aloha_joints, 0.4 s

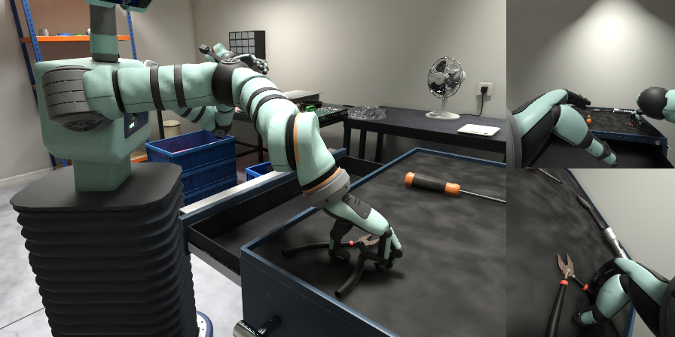R joints 105 7 119 90 101 69 98, 566 -480 960, 0 0 -100, 91 -41 0, 19, tips 13 17 90, 14 62 91, 5 36 63. L joints 47 31 -7 141 80 -86 93, 394 29 1177, 4 -86 -52, -89 21 -41, 81, tips 13 10 103, 18 -89 104, 3 -89 105. Torso joints 241. Camera 425 -878 1261, -2 94 -35, 100 1 -3
[0.812, 0.545, -0.125, 2.465, 1.397, -1.507, 1.627, 1.00, 0.013, 0.010, 0.103, 0.018, -0.089, 0.104, 0.003, -0.089, 0.105, 1.826, 0.119, 2.072, 1.572, 1.758, 1.204, 1.705, 0.24, 0.013, 0.017, 0.090, 0.014, 0.062, 0.091, 0.005, 0.036, 0.063, 0.241]

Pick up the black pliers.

[0.812, 0.544, -0.125, 2.463, 1.397, -1.506, 1.626, 1.00, 0.013, 0.010, 0.103, 0.018, -0.089, 0.104, 0.003, -0.089, 0.105, 1.814, 0.115, 2.075, 1.572, 1.779, 1.197, 1.700, 0.24, 0.013, 0.017, 0.090, 0.014, 0.061, 0.092, 0.005, 0.036, 0.063, 0.241]
